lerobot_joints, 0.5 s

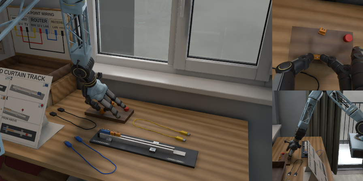R joints 19 45 23 119 60 -14 9, 732 15 52, 42 3 -91, 22 -97 7, 15, tips 0 -22 176, 30 103 173, 0 16 178, -30 95 176. Torso joints 525. Camera -115 -736 666, 76 50 -42, 55 -83 1
{"j1.pos": 18.9, "j2.pos": 45.0, "j3.pos": 23.4, "j4.pos": 119.2, "j5.pos": 60.1, "j6.pos": -14.0, "j7.pos": 8.7, "grip.pos": 10, "thumb_x.pos": 0.0, "thumb_y.pos": -22.0, "thumb_z.pos": 175.5, "index_x.pos": 30.3, "index_y.pos": 103.0, "index_z.pos": 173.4, "middle_x.pos": 0.0, "middle_y.pos": 15.8, "middle_z.pos": 177.6, "ring_x.pos": -30.3, "ring_y.pos": 95.2, "ring_z.pos": 175.9, "t1.pos": 524.7}

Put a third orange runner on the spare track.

{"j1.pos": 18.5, "j2.pos": 44.5, "j3.pos": 23.0, "j4.pos": 119.2, "j5.pos": 60.6, "j6.pos": -13.4, "j7.pos": 8.2, "grip.pos": 12, "thumb_x.pos": 0.0, "thumb_y.pos": -24.1, "thumb_z.pos": 175.9, "index_x.pos": 30.3, "index_y.pos": 103.5, "index_z.pos": 173.1, "middle_x.pos": 0.0, "middle_y.pos": 18.2, "middle_z.pos": 177.7, "ring_x.pos": -30.3, "ring_y.pos": 98.4, "ring_z.pos": 174.8, "t1.pos": 524.7}
